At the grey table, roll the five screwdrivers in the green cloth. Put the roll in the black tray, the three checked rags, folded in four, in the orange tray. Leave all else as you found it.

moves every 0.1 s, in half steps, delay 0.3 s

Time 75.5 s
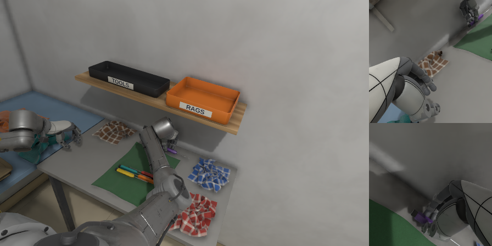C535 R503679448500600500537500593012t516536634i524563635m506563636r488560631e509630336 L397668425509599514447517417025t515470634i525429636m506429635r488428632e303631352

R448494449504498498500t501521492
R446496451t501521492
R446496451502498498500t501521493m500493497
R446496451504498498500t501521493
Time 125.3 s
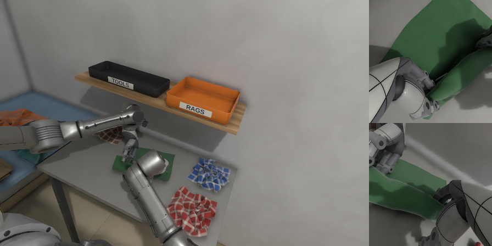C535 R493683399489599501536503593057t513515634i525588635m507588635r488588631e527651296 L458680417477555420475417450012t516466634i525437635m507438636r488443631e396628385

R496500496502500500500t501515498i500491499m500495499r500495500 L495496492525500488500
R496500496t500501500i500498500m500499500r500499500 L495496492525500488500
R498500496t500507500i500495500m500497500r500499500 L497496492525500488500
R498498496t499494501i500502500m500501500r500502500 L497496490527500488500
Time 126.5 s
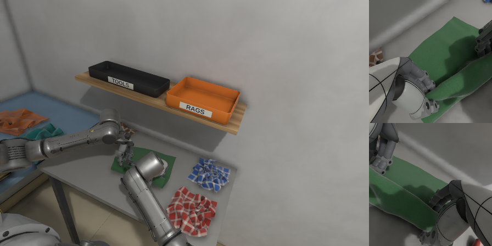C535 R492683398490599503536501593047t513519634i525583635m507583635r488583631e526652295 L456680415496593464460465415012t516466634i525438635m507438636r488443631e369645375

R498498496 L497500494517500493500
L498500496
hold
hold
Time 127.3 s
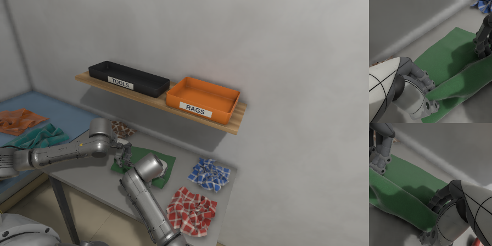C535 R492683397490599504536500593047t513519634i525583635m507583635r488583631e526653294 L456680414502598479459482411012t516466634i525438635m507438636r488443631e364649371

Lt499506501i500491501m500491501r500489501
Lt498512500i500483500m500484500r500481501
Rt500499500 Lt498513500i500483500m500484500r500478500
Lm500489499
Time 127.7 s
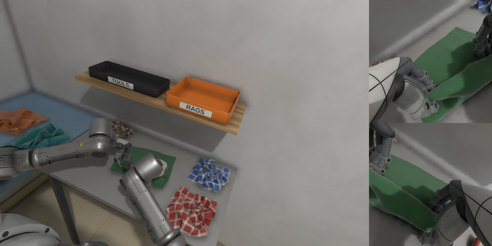C535 R492683397490599504536500593050t513518634i525584635m507584635r488585631e526653294 L456680414502598479459482411016t516467634i525436635m507436636r488440632e364649371

hold
hold
hold
hold
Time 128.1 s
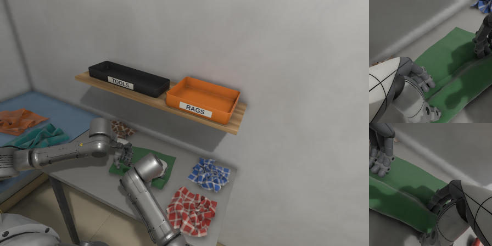C535 R492683397490599504536500593051t513517634i525584635m507585635r488585631e526653294 L456680414502598479459482411045t514480634i525419635m507419635r488419632e364649371

hold
hold
L498496498
hold
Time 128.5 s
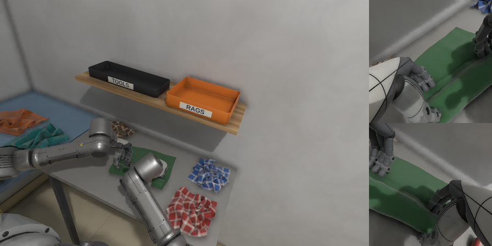C535 R492683397490599504536500593051t513517634i525584635m507585635r488585631e526653294 L456680414502598479459482411046t513480634i525419635m507419635r488418632e364649371

hold
R498494498 L500494500
R500488500 L500488500
R500480500 L500482502
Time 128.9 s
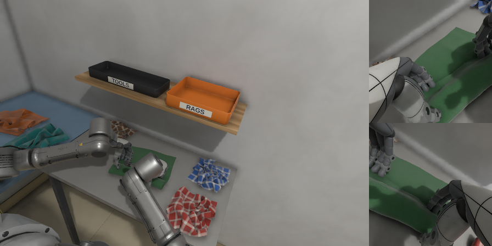C535 R492683397490599504536500593051t513517634i525584635m507585635r488585631e526653294 L456680414502598479459482411046t513480634i525419635m507419635r488418632e364649371

R500472500 L498476502
R500466500 L498472502
R500462500 L498472502
R503466506 L497476508502500500500
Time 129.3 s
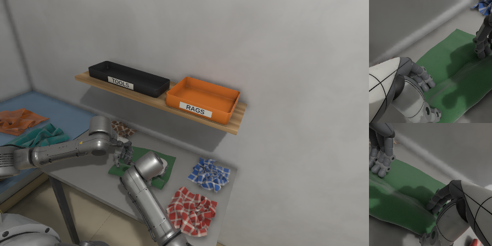C535 R492680397490599504536500593051t513517634i525584635m507585635r488585631e527652295 L456677414502598479459482411046t513480634i525419635m507419635r488418632e364648372

R507474515 L497480516504500500500
R510484527500500498500 L498488528508500499500e498484518
R515492537501498494500 L499496538510502499500
R518498544503498494500 L498502544512502499500
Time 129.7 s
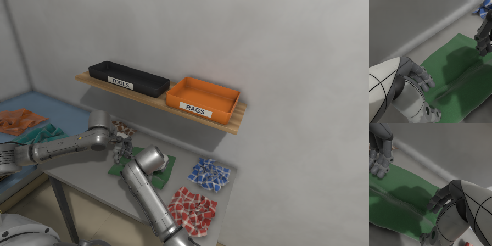C535 R493674399490599504536500593051t513517634i525584635m507585635r488585631e528650298 L456672416502598481459483411046t513480634i525419635m507419635r488418632e365647374

R520502546503500494500 L498502544512500499500
R520502546503500494500e501480534 L498502542512500501500
R520500546503500494500 L500502544514502501500
R520500544503500494500 L500502544514502499500
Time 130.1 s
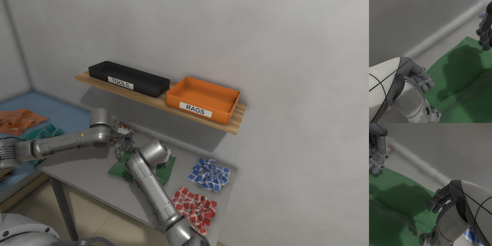C535 R496673408494600504535498594051t513517634i525584635m507585635r488585631e528647304 L456672425503599488458490410046t513480634i525419635m507419635r488418632e364644377

R520498544503500494500 L498502544514500499500
R520498546503498494500 L496502544514500499500
R520500546503498494500 L498502544512500499500
R519500540503500494500 L499500540512502499500
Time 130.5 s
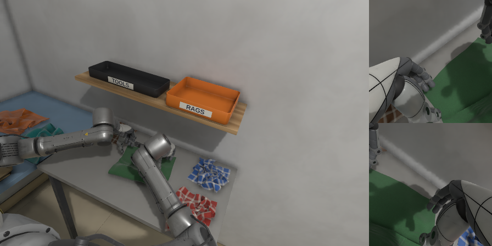C535 R501674418498600505535496594051t513517634i525584635m507585635r488585631e527643311 L456673435502600497457498410046t513480634i525419635m507419635r488418632e364642378

R514500529 L499500530510502499500
R508498519502500496500 L498500518
hold
hold
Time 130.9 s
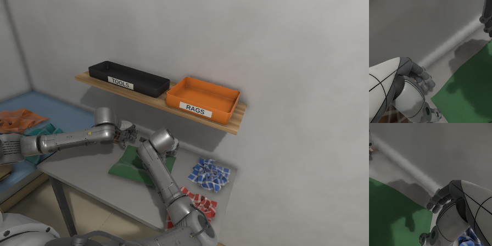C535 R505674426501600506534494594051t513517634i525584635m507585635r488585631e526640317 L456674444502600505456505410046t513480634i525419635m507419635r488418632e365641380

hold
hold
R500504502500498500500t501503500i500497500m500497500r500497500 L502504496500496500500t501497500i500503500m500503500r500503500
R501510506500494502500t501505500i500495500m500495500r500495500 L502510496500492500500t501492499m500501500
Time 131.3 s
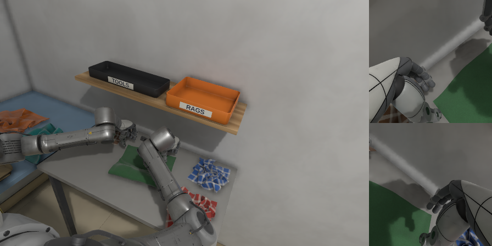C535 R505674428503600506534493594051t513517634i525584635m507585635r488585631e526639317 L456674445503600506456506410046t513480634i525419635m507419635r488418632e365641380

R501518510498490502500 L505518494498490502500t500497500i500501500r500502500
R501522512496488502500t500503500i500499500m500499500r500497500 L505522492498488502500i500501500m500501500
R499524514496488500500t501514497i500493499m500497499 L507526493498486502500
R501524514498488502500t500501500i500499500m500499500 L505526492498486502500t500501500
R501522512498490502500t500507499i500496500m500497500 L505522494498488502500
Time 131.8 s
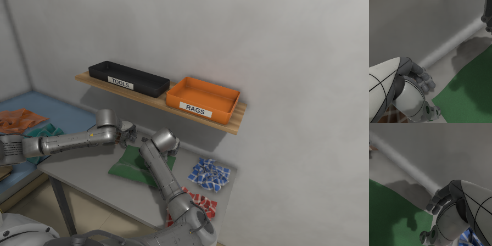C535 R506677429501600505529495596042t514522634i525580635m507580635r488580631e525638319 L456677445502600505461505408039t514475634i525421635m507420635r488421632e368643378

R499520508498492500500t499494502i500502501m500500501 L504520496498492500500
R498516502500496500500 L502516496498496500500
R498512500t499495501 L500512496500498500500e504498500
R500508498 L498508498
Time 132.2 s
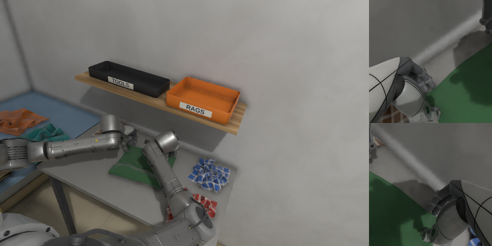C535 R506682432500600503521497598033t515528633i525576635m506578635r488579631e524637321 L457682444500600503470503405039t514477634i525422635m507421635r488421632e371645376

R500506498 L498506500
Rt500499500
hold
hold
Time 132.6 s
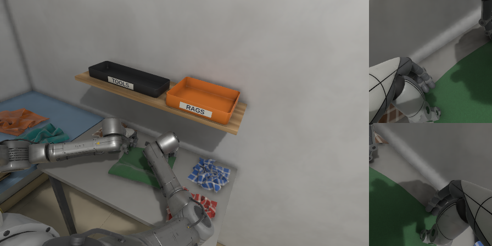C535 R506685433500600503520497598038t514524634i525578636m507578635r488579631e524638321 L458685443501600503471503404039t514477634i525422635m507421635r488421632e372645376

R498506496t501503500i500496500m500496500r500497500 L498504498t500497500i500504500m500503500r500504500
R499506494t501507500i500492500m500493500r500493500 L499504494t501494500i500507500m500507500r500508500
R499506492t502510500i500490500m500490500r500490500 L497504494t501491500i500510500m500509500r500510500
R499506492t502511500i500494500r500489500e504500496 L497504494t502489500i500506500m500510500r500506500
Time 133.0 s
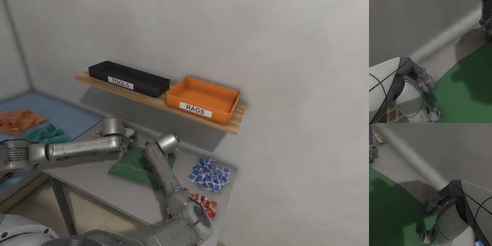C535 R506685433500600503520497598038t514524634i525578636m507578635r488579631e524637321 L458685443501600502471502404039t514477634i525422635m507421635r488421632e372645376

R499506492t501504500i500494500m500494500r500495500 L497506494t501491500i500506500m500505500r500506500
R499506492t501503500i500496500m500496500r500496500 L497506494t501497500i500505500m500505500r500504500
R499506492t500499500i500498500m500499500r500497500 L497506494t501497500
R499506492t501508498i500495498m500498499r500494500 L497506494t500497499i499503499m500501500r500504500
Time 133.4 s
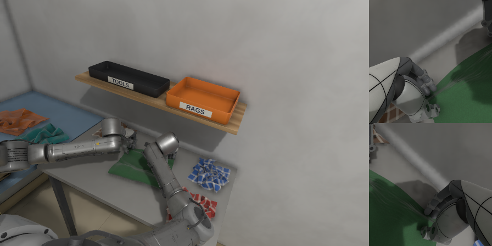C535 R505685432500600503520497598020t516532634i525569636m507568636r488568631e525637320 L457685442501600503471503404021t515468634i525431636m507432635r488431632e371645375

R499506490t501515496i499491497m500495498r500495500 L497506492t501488497i498507498m500503499r500506500
R499504490t502520494i499489496m500494498 L497504492t502481494i498511496m500505498
R499504490t501515494r500498500 L497504492t501483494
Rt500509496i499494498m500497499r500498500 L497502494t500491497m500503499r500502500
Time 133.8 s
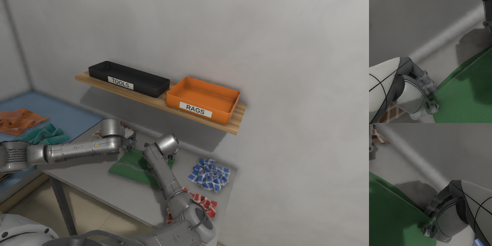C535 R505685431500600503520497598011t516537633i525563635m507565635r488563631e525638319 L457685441501600503471503404013t516464634i525435635m507435635r488436632e370646375

R501502492t499505498i499495499m500498500r500498500 L497502494t499495499i500504499
Rt499502500i499497500m500500501 Lt499498500i500503500m500501501r500502500
Rt499500501i500498500r500499500 Lt499501501i500502500m500500501
Rt499499501i500499500r500498500 Lt499502501r500502500
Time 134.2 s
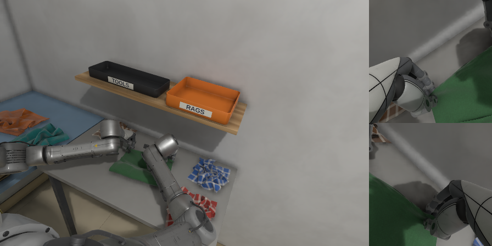C535 R505685430500600503520497598000t518545631i524560634m507561633r488560631e525639318 L457685440501600503471503404000t518455631i524440634m507439634r489440632e370646374

Rt499498501 Lt499502501m500501500r500502500
Rt499498501r500498500 Lt499502501i500501500
Rt499497501i500500501 Lt499503501
Ri500501501
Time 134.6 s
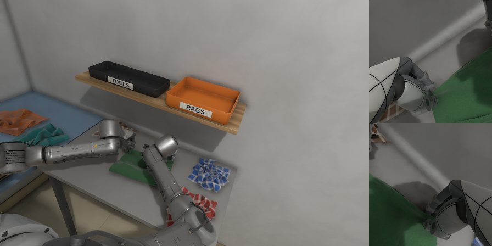C535 R505685429500600503520497598000t518543633i525559634m507561634r488558631e526639318 L457685440501600503471503404001t518456633i525440634m507439635r489443632e370646374

Rt499497501m500500501 Lr500501500
Ri500501500r500499500 Lt499503501i500500501
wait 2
Lr500501500
Rt500499500i500499500 Lt500499500i500501500
Rt500506498i500496499m500498499 Lt500493498i499504499m500503500
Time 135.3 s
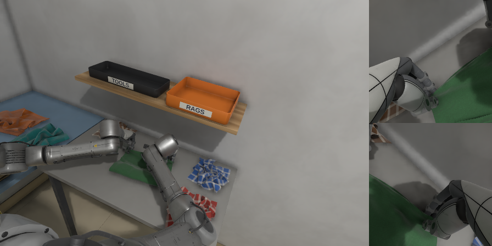C535 R505685429500600503520497598002t517542633i524559635m507560635r488555631e526639318 L457685440501600503471503404002t517459634i525441635m507440635r489445632e370646374

R500502498t501513495i499492497m500496498 L498502498t501486495i499508497m499505499
Rt501517493i498490496m500495498 Lt502482493i498511496m499506498r500501500
Rt501516494 Lt502482493
Rt501516494 Lt502482493m500505498
R500500496t501516494 Lt502482493i498512495r500501500
Rt501516494r500499500 Lt502482493
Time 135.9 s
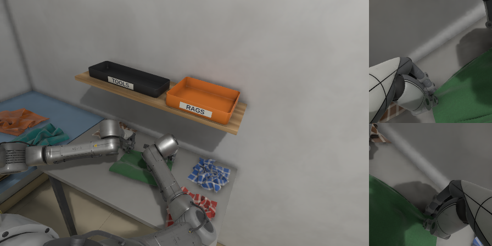C535 R505685429500600503520497598000t518544633i524558634m507558634r488555631e525639318 L457685440501600503471503404000t518456633i525442635m506443635r489446632e370646374

Rt501516493 Lt502482493
Rt501516493 Lt502482492
Rt501516493i498489496m499496498 Lt502482492
Rt501516494m499496499 L500500496t502482492
R501494494t501516494 L499494494t502482493
R501484492502500498500t501517494 L499488492500502500500t502482493
R499472488t501517493m500496498r500499500 L497476490502502500500t502482493
R495464484504500498500t501517493 L495468488504504498500t502482493m500505497
R496460482t501517493i498488495 L495464486504504498500t502482493r500501500
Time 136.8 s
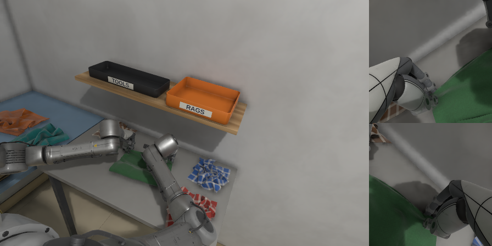C535 R505684429500600503520497598000t518544633i524558635m506557634r489555631e526639317 L456684440501600503471503404000t518455633i526442635m506443635r489447632e369646374

R496460482504500500500t501517493 L493466483504504498500t502482492
R496462480t501517493 L496466482t502482493
R494466473502500500500t501517493 L494470479504502500500t502482493
R491466467502500498500t501517493 L492470473504504500500t502482493
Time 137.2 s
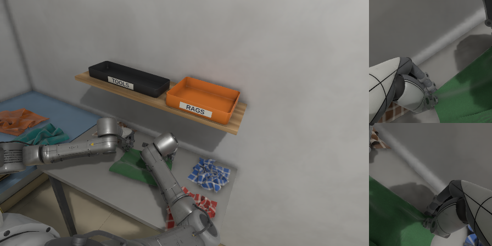C535 R504677426501600506520494598000t518545633i524559635m506556634r489554631e529639315 L456678438502600505469505405000t518455633i526442636m507443635r489447632e367646374

R489466463504500498500t501517493 L491472469t502482493e484498501
R489468461t501517493 L491472467502504498500t502482493m499506498
R489470461502500500500t501517493e516500481 L491474467t502482493
R490474459502500500500t501517493e516500481 L491480465502504498500t502482492
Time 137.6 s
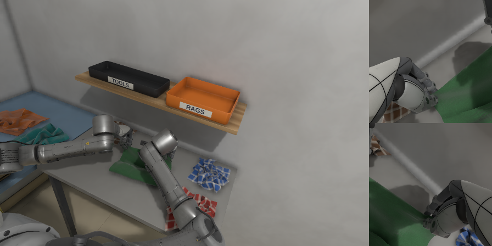C535 R503670421502600508520492598000t518545633i524559635m506556634r489554631e532639311 L455672433502600508466508406000t518455633i526441636m507442635r489448632e364646374

R490482457502500500500t501517493 L491484465t502482492i496514495m500506497
R488490455502500500500t501517493 L489492461504504500500t502482493
R488494453502500498500t501517493 L489494461t502482493m500506497
R488498451502500498500t501517493 L490498459502504498500t502482492r500501500
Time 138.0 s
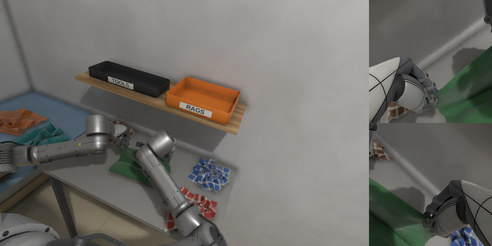C535 R501665413502599511520489597000t518545633i524559635m506556634r489554631e535640306 L453668427504599510464510407000t518455633i526441636m506443635r489448632e361648372

R488500451502500498500t501517493 L490500459502502498500t502481492m499507497
R488506453502500500500t501517493 L489504461504502500500t502481492
R488512455502500500500t501517493 L489510463502502500500t502481492
R490518457504500500500t501517493 L489514465502502498500t502481492e481510482
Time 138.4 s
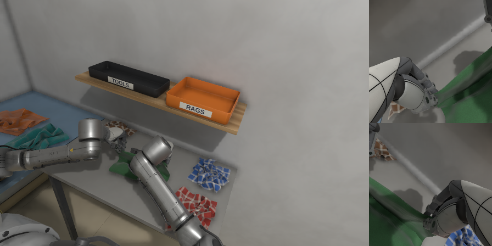C535 R498664403503599513520487597000t518545633i524559635m506556634r489554631e535644299 L451667419505599512462513408000t518455633i525441636m507443635r489448632e357650368

R490524459t501517493 L489520467502500498500t502481492e482512480
R490526459502500498500t501517493 L491520467504500498500t502481492e486512479
R489526461502500498500t501517493 L491522467t502481492
R489526463504500498500t501517493 L491520469502500498500t502481492
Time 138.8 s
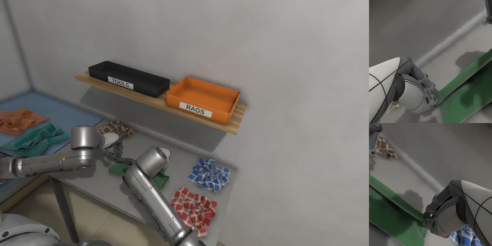C535 R496667395503599515520485597000t518545633i524559635m506556634r489554631e535648290 L449669411506599514462515409000t518455633i525441636m506444635r489449632e354653364

R491526467t501517493e499512464 L492520471502500498500t502481492
R492524471504500500500t501517493 L494518475504500498500t502481492
R494522475504500500500t501517493 L494516479504500498500t502481492
R496520480504500498500t501517493 L495514486504500498500t502481492
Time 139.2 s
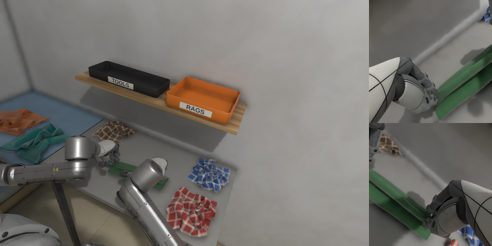C535 R494672387504598517520482596000t518545633i524559635m506556634r489554631e534652282 L447674405507599516462517409000t518455633i525441636m506444635r489449632e351656359

R497512486t501517493 L497510490t502481492
R499506490t501517493 L497504494502500500500t502481492
Rt501517493 Lt502481492
Rt501517493 Lt502481492
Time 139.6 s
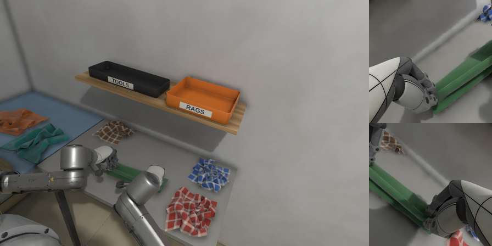C535 R493677383504598520520479596000t518545633i524559635m506556634r489554631e533654276 L446677402508598519462520410000t518455633i525441636m506444635r489449632e349658355

Rt501517493 Lt502481492
Rt501517493 Lt502481492
R500498500t501517493 Lt502481492
R500492502t501517493 L500492500t502481492
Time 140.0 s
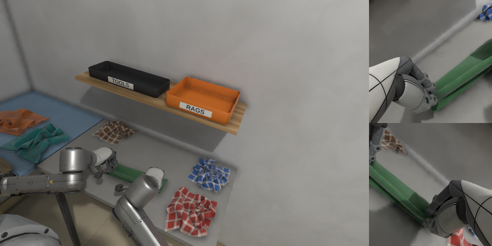C535 R493677382504598520520479596000t518545633i524559635m506556634r489554631e533654276 L446677401508598519462521410000t518455633i525441636m506444635r489449632e349658355

R501484506t501517493 L500486502498500500500t502481492
R503472512498500500500t501517493 L501476506t502481492
R505466514t501517493 L501470508498500502500t502481492
R503462516496500502500t501517493 L501468508498500502500t502481492
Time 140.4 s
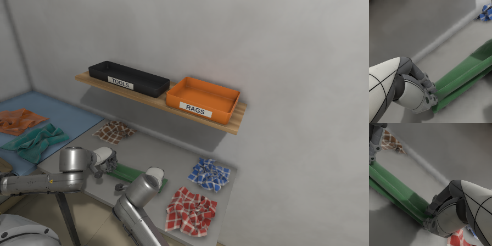C535 R493676383504598520520479596000t518545633i524559635m506556634r489554631e533653277 L446676402508598519462520410000t518455633i525441636m506444635r489449632e349658355

R503462516t501517493 L501468506496500502500t502481492e512488525
R503464512t501517493 L500470504t502481492
R501466508498500500500t501517493e512482527 L498472502t502481492
R500470504t501517493 L498476496t502481492
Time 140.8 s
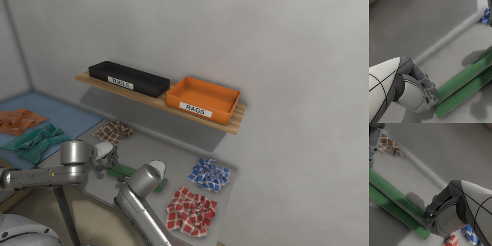C535 R494669386504598518520482596000t518545633i524559635m506556634r489554631e534651283 L447670403507598517462518409000t518455633i525441636m506444635r489449632e352656359

R500472500t501517493 L497478494t502481492
R500474498t501517493 L497480492t502481492
R498474498t501517493 L497480492t502481492
R498478498t501517493 L499484494t502481492
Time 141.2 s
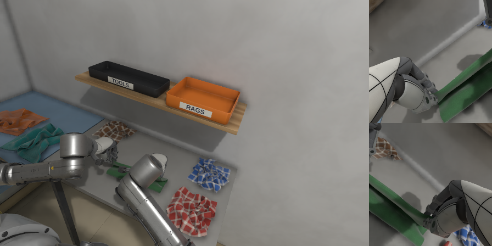C535 R494663388504599517520483596000t518545633i524559635m506556634r489554631e536648287 L447666403507598516462517409000t518455633i525441636m506444635r489449632e353655361

R500484498t501517493 L498488496t502481492
Rt501517493 Lt502481492
Rt501517493 Lt502481492
Rt501517493 Lt502481492
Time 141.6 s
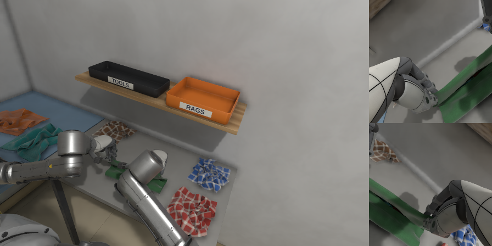C535 R494659388504599517520483596000t518545633i524559635m506556634r489554631e537647289 L446662402507598516462517409000t518455633i525441636m506444635r489449632e354655362

Rt501517493 Lt502481492
Rt501517493 Lt502481492
Rt501517493 Lt502481492
Rt501517493 Lt502481492
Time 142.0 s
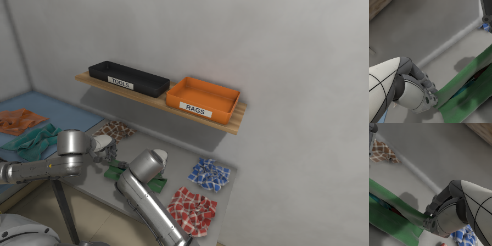C535 R494659388504599517520483596000t518545633i524559635m506556634r489554631e537647289 L446662402507598516462517409000t518455633i525441636m506444635r489449632e354655362

Rt501517493 Lt502481492
Rt501517493 Lt502481492
Rt501517493 Lt502481492
Rt501517493 Lt502481492
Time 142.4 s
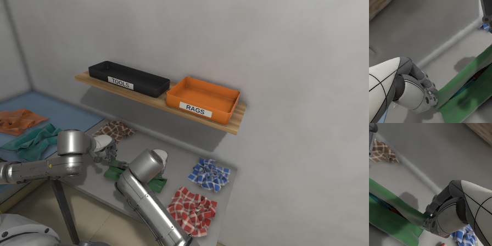C535 R494659388504599517520483596000t518545633i524559635m506556634r489554631e537647289 L446662402507598516462517409000t518455633i525441636m506444635r489449632e354655362

Rt501517493 Lt502481492
R498498496t501517493 L498500496t502481492
R497502490502500500500t501517493 L497504492t502481492
R494508481t501517493 L493508483502500500500t502481492
R492512473504500498500t501517493 L492512477504500498500t502481492
R493514469506500499500t501517493 L492516473504500498500t502481492
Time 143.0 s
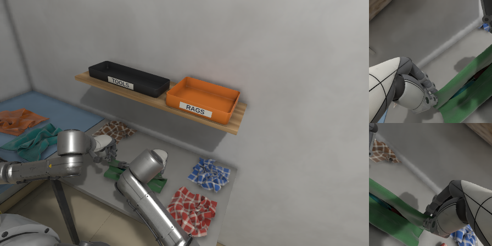C535 R494659387504598517520483596000t518545633i524559635m506556634r489554631e537647289 L446663402507598516462517409000t518455633i525441636m506444635r489449632e354655361

R493520467506500499500t501517493 L492518473504500498500t502481492
R492526471504500498500t501517493 L494522475504500498500t502481492
R492530473504500498500t501517493 L494526479504500498500t502481492e481508482
R494532475504500500500t501517493 L494528481504500498500t502481492e479506482
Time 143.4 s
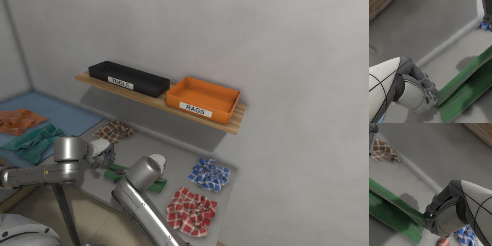C535 R493662382504598520520479596000t518545633i524559635m506556634r489554631e536650281 L445665398507598519462520410000t518455633i525441636m506444635r489449632e351657357

R494534479506500501500t501517493 L494526481504500498500t502481492e482506480
R496534482506500499500t501517493 L495526484504500498500t502481492e484508479
R495536484t501517493 L495528488504500498500t502481492e484508481
R497532488504500498500t501517493 L497524492504500498500t502481492e485506485
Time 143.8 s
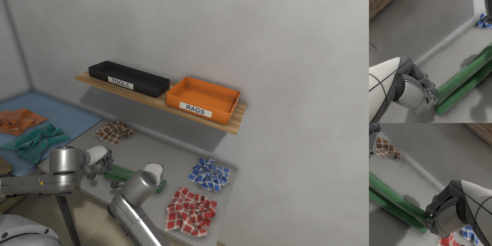C535 R491669377505597523520477595000t518545633i524559635m506556634r489554631e534653273 L444671394509597522462523410000t518455633i525441636m506444635r489449632e347659353

R497526492t501517493 L497520494504500498500t502481492e489504489
R499516494t501517493 L499512494t502481492
Rt501517493 Lt502481492
R500500498t501517493 Lt502481492
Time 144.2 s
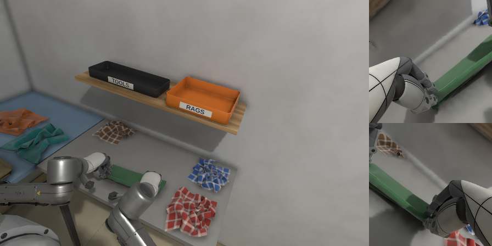C535 R491676375506596526520473594000t518545633i524559635m506556634r489554631e532656267 L443676392510596524462526411000t518455633i525441636m506444635r489449632e345660349

Rt501517493 L498498500t502481492
Rt501517493 Lt502481492
Rt501517493 Lt502481492
Rt501517493 Lt502481492
Rt501517494i498488496m500497499 Lt502482492m500506497r500499500
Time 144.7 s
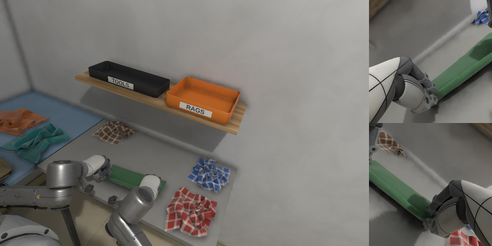C535 R490677374506596526520473594000t518545633i524559635m506556634r489554631e532656267 L443677391510596525463527411000t518455633i525441636m506444635r489449632e344660349

Rt499504498i500499499m500507501r500510502 Lt499495497i499503498m501495500r500489502
Rt496481501i501520501m500521502r500524502 Lt496519501i501481501m501481501r500474502
Rt494465501i501534501m500534502r500534501 Lt494536501i500467500m500469501r500463501
Rt494465501i500530500m500525500r500525499 Lt494537501i500471500m500468500r500468498
R498498498502498500500i500518499m500518499 Lt496522499i500481498
Rr500509498 Lm500491499
